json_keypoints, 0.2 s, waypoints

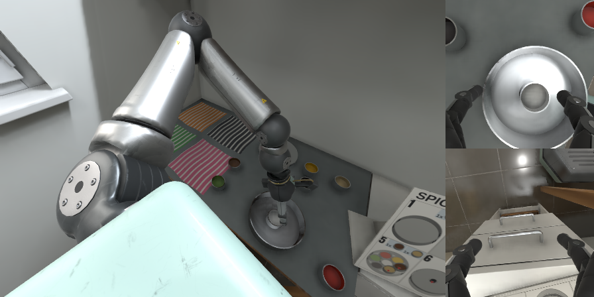R 351 -419 834, 0 0 -100, -7 100 0, 103, tips 0 -62 146, 23 102 129, 0 59 147, -23 102 129. L 404 46 880, 16 -35 -92, -90 -44 1, 102, tips 0 61 145, 23 -102 129, 0 -58 147, -23 -103 129. Base. Head 45 48. Camera 109 54 1389, 47 47 -74, 71 -71 0
{"right": {"points": [350.6, -418.9, 953.5, 355.4, -481.0, 833.8, 346.7, -357.8, 833.3], "thumb": [0.0, -62.1, 145.6], "index": [23.0, 102.3, 129.5], "middle": [0.0, 59.1, 147.1], "ring": [-23.0, 102.3, 129.5]}, "left": {"points": [384.2, 88.5, 990.7, 349.2, 19.7, 880.5, 458.4, 73.2, 879.5], "thumb": [0.0, 61.1, 145.5], "index": [23.0, -102.4, 129.1], "middle": [0.0, -58.2, 146.9], "ring": [-23.0, -102.6, 129.1]}, "base": [0.0, 0.0, 0.000], "head": [0.786, 0.836]}

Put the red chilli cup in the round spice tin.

{"right": {"points": [350.2, -390.3, 979.4, 358.7, -444.2, 859.6, 342.6, -337.0, 859.3], "thumb": [0.0, -56.1, 144.6], "middle": [0.0, 48.1, 146.1]}, "left": {"points": [413.3, 80.0, 996.3, 389.8, 17.0, 883.4, 479.4, 75.4, 882.8], "thumb": [0.0, 55.1, 145.5], "index": [23.0, -102.5, 129.4], "middle": [0.0, -47.2, 146.9], "ring": [-23.0, -102.8, 128.7]}}
